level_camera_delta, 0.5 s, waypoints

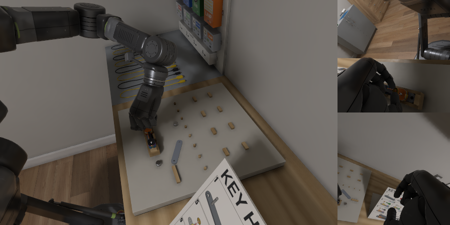R -175 -29 249, 0 100 0, 100 0 1, 11, tips 18 29 106, 17 65 108, 6 44 74, -10 40 66, -21 39 60. L -121 453 408, 0 100 0, 53 0 85, 1, tips 18 -34 106, 19 -57 108, 6 -44 64, -10 -42 57, -22 -41 52. Base. Camera 533, -8 70 71, 99 12 0

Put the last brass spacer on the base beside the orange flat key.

R500500500500500500501t500499500i500500500m500500501r500501500l501500500 L501508505500500500499t500498499i500503498m500500502r500500502l500501501 B500500500
